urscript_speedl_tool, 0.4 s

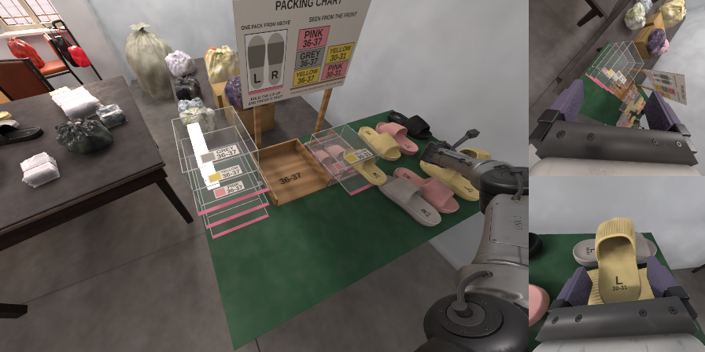R 790 549 523, 91 35 20, 31 -27 -91, 85. L -339 4 105, -6 76 64, 45 -56 70, 94. Base. Head -36 52. Camera 659, 0 79 62, 100 0 0

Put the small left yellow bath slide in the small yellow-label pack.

speedl(in_tool([-0.023, 0.000, 0.022, 0.00, 0.00, 0.00]), a=5) # right
rq_move(25) # right
speedl(in_tool([0.000, 0.000, 0.000, 0.00, 0.00, 0.00]), a=5) # left
rq_move(0) # left
set_base([0.000, 0.000, 0.000])
set_head([0.00, 0.00])
